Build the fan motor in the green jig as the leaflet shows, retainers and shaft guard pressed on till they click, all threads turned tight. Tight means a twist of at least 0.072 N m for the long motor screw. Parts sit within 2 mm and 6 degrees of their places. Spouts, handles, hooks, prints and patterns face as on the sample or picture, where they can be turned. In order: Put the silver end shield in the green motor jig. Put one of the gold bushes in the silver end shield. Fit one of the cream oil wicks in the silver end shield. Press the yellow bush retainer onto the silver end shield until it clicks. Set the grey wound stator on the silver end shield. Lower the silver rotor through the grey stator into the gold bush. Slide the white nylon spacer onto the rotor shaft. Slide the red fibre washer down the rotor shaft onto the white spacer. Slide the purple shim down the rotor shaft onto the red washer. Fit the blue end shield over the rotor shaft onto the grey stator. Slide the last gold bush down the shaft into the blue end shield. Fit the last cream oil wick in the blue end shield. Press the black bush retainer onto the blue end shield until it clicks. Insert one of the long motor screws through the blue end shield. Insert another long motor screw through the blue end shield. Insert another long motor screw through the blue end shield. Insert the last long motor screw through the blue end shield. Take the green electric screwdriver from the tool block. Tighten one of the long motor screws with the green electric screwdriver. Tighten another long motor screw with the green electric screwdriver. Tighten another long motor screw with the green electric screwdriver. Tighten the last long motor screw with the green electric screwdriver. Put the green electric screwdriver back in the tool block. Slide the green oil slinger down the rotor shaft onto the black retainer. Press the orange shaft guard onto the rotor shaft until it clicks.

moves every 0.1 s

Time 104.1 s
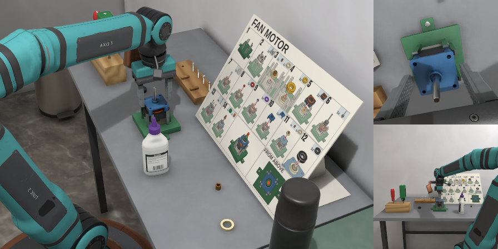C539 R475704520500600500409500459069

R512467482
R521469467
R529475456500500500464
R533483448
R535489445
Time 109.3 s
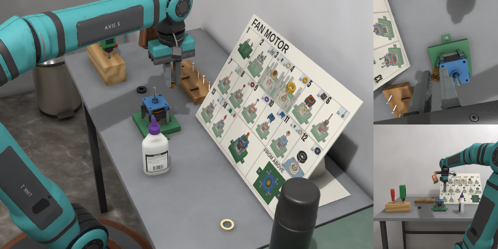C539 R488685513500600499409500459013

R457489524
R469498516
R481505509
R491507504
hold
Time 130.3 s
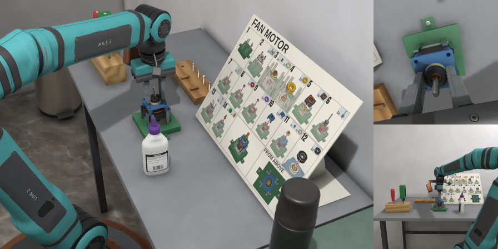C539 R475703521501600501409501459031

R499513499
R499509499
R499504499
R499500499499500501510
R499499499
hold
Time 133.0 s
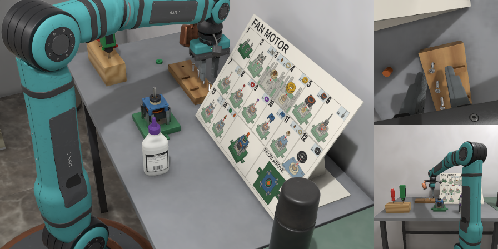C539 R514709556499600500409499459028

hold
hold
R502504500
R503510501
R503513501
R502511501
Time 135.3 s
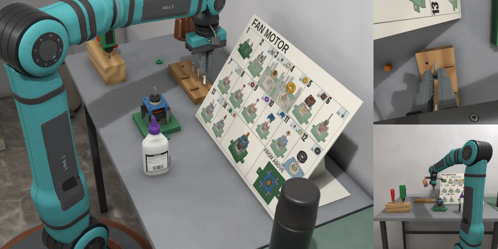C539 R510699550501600500413501451008

R462469453500481501500
R460472451500480501500
R459476450499480500500
R459479450499481500500
R462486453499483500500
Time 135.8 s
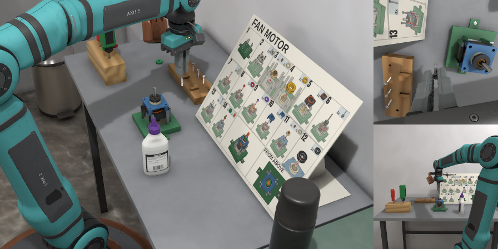C539 R492687529501600500431501427008

R468493459500486501500
R478503471500491501500
R487510484
R494509493
hold
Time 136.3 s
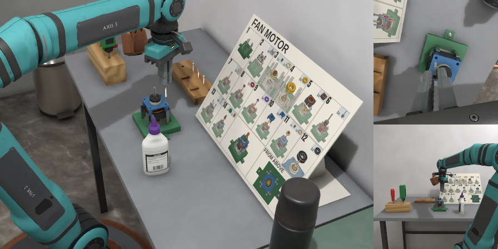C539 R483688518500600500441500419008

hold
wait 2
R499502500
R500504500
R500506499
R500506499
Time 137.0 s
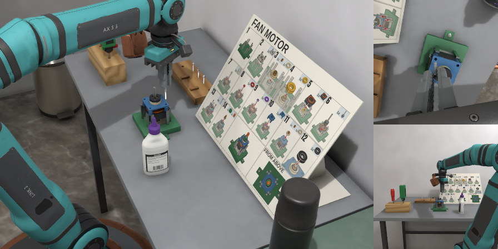C539 R483689518500600500441500419008

R499506499
R499506499
R499506499
R499506499
R499506500
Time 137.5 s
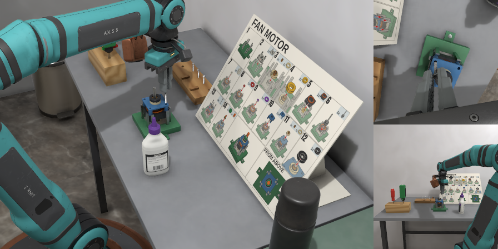C539 R483693518500600500441500419008

R499506500
R500506500
R500506499
R499506499
R499506499
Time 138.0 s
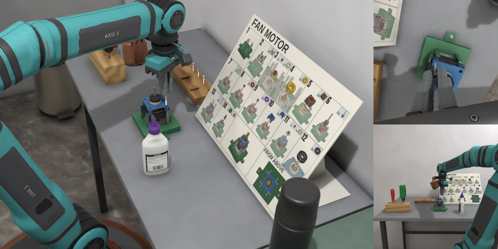C539 R483696518500600500441500419008

R499506499
R499506499
R499506500
R499506500
R500506500
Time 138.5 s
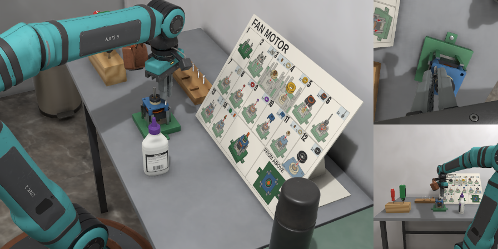C539 R483699518500600500441500419008

R500506499
R499506499
R499507499
R499506499
R499506499
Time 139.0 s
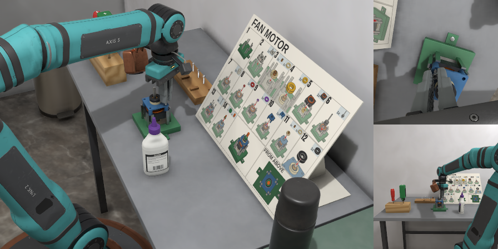C539 R483702518500600500441500419008

R499506500
R499506500
hold
R500501499
hold
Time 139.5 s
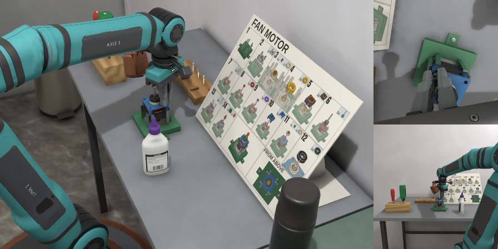C539 R483705518499600500441500419008

hold
R499499499500500499510
hold
hold
hold
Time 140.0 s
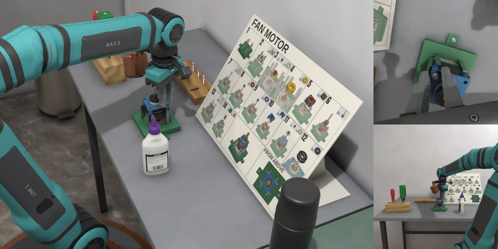C539 R483705518500600500441500419018

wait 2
R500492500
R501485502
R505478510500503500500
R511476521500506500510
R519480535500511500500
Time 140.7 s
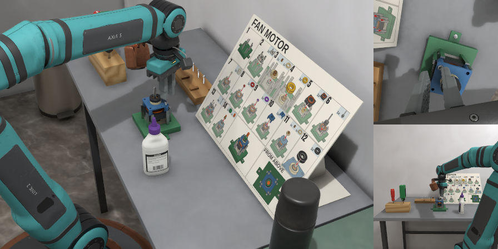C539 R484699520500600500440500420018

R525487545500514500500
R529495551500516500500
R530501552500517500500
R530506552500517500500
R530510552501517500500
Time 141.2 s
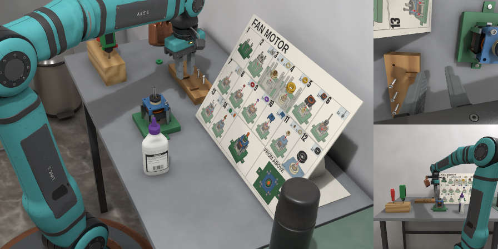C539 R497696542500600499422499438028

R529513552501516500500
R528516549501516500500
R524519543501514499500
R520521535501511499500
R512520522
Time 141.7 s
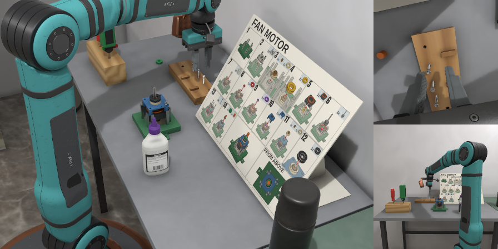C539 R509703562500600500410500456028

R506517511
R502510503500501500500
hold
R500500499500500500500
R499499499
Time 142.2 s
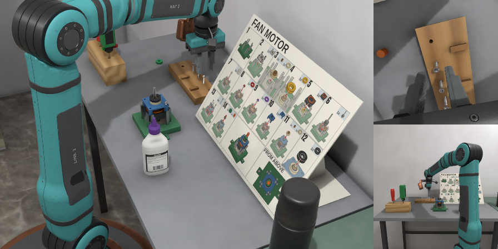C539 R511709566500600500409500459028

hold
R499500499
R499505499
R499510499
R499512499
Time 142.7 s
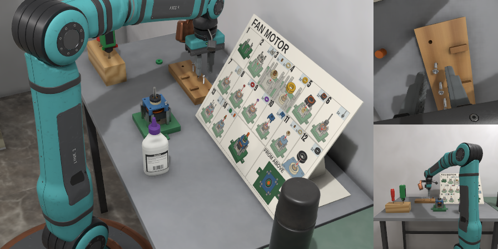C539 R511710566500600500409500459028

R500511499
hold
hold
R499500499
R499499499500500500472
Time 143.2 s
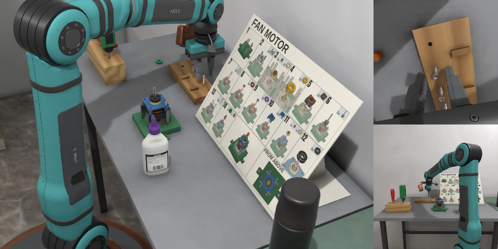C539 R511714566500600500409500459028

hold
hold
hold
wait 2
R500492499
R500485499
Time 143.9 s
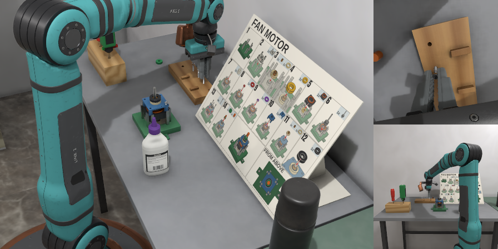C539 R511713566500600500409500459008

R499477499
R498473497500501500500
R491469489500504500500
R482466479500508500500
R472465467500513500500
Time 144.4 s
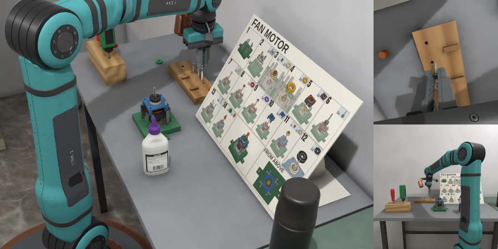C539 R508702563500600500407500463008

R465465459500517500500
R461469454500520500500
R459472453500520500500
R459476452500520500500
R459479452500520500500
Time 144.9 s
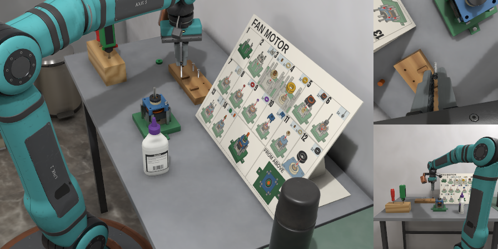C539 R492689544500600500400500491008

R462486455500517500500
R467493461500514500500
R477503473500509501500
R486510484
hold
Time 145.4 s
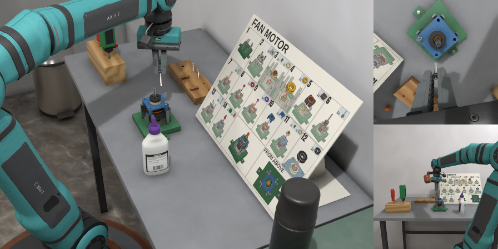C539 R479687529500600501401500510008

R497505498
R499500499
hold
hold
R499500499
R499503499
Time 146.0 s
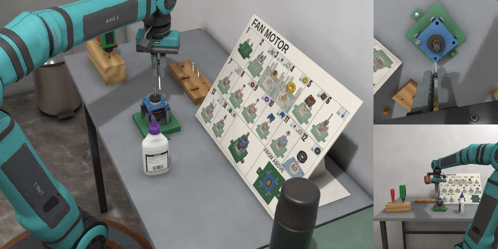C539 R478688529500600500401500510008

R499505499
R499506499
R499506499
R500506499
R500506500
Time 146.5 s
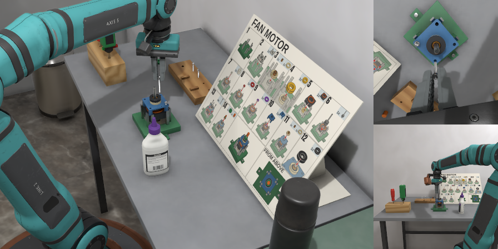C539 R478691528500600500401500510008

R500506500
R499506500
R499506499
R499506499
R499506499
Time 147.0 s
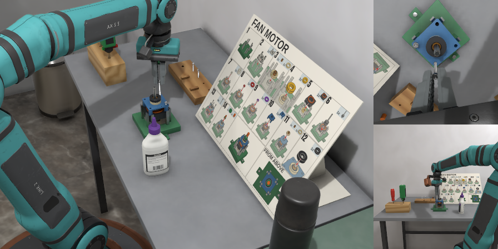C539 R478694528500600500401500510008

R499506499
R499506500
R499506500
R499506500
R499506499
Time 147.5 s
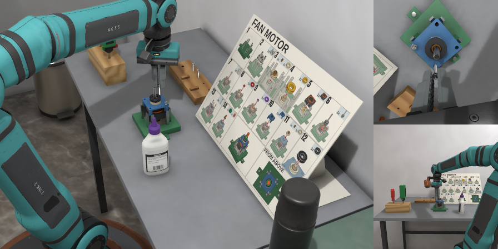C539 R478698529500600500401500510008

R499506499
R499506499
R499506499
R499506499
R500506500
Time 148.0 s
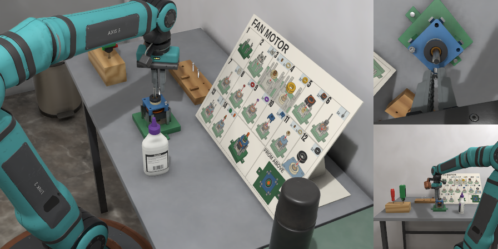C539 R478700528500600500401500510008

R500506500
R500506500
R499506499
R499506499
R499505499
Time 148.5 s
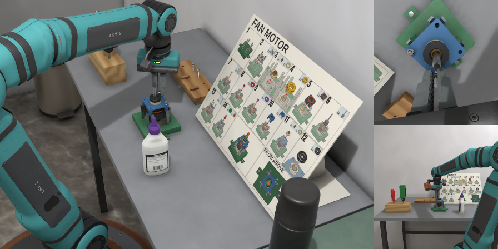C539 R478704529500600500401500510008

hold
hold
hold
R499499499500500499510
hold
